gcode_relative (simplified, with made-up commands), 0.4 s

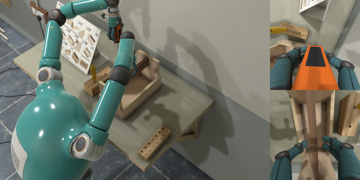R 480 163 199, -1 0 -100, -30 95 0, 40, tips 0 -29 145, 12 28 147, -12 28 147. L 514 355 294, 2 -2 -100, 89 46 1, 35, tips 0 26 144, 12 -26 146, -12 -26 146. Base. Camera -136 -1044 1605, 31 58 -76, 86 -50 -3

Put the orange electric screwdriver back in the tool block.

T1 G91 G1 X-2.2 Y-10.1 Z12.6 A0.0 B0.0 C0.0 S40.1
T2 G91 G1 X-19.4 Y-8.6 Z-13.8 A0.1 B-0.1 C-26.4 S19.9
